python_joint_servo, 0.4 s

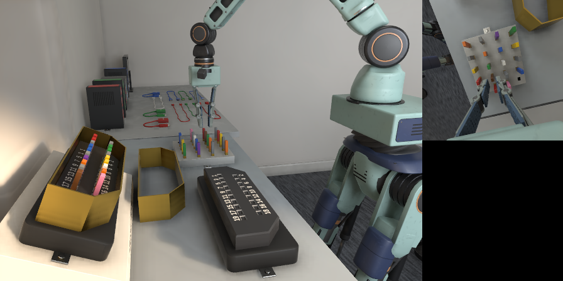R joints 27 37 -5 100 5 44 -123, 467 -257 107, 0 0 -100, 100 -1 0, 20. Torso joints 426. Base. Camera 675 810 394, -20 -93 -31, -98 21 -1
arm.servo_j([0.467, 0.646, -0.088, 1.740, 0.080, 0.764, -2.152])
arm.gripper.move(0.020)
torso.move(0.426)
base.move(0.000, 0.000, 0.000)

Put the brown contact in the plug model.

arm.servo_j([0.456, 0.700, -0.103, 1.745, 0.106, 0.706, -2.172])
